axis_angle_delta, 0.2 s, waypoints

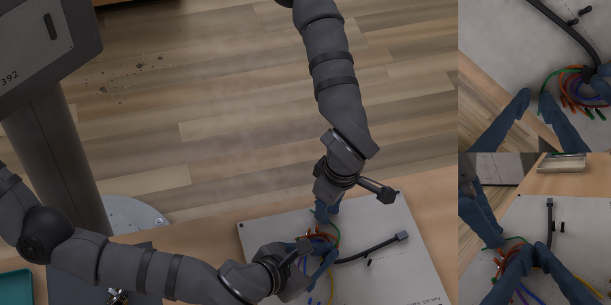R 686 191 26, 15 84 -51, 98 -18 0, 0. L 623 263 16, -5 0 -100, 9 -100 0, 14. Camera 934 -303 1160, -40 39 -83, 71 71 -1

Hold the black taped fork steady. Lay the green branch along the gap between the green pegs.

right position: 0.0 0.0 -0.3; rotation: -0.61 0.75 -0.25 0.3; gripper: 0.0
left position: -1.6 -0.2 0.0; rotation: -0.10 0.71 0.70 2.9
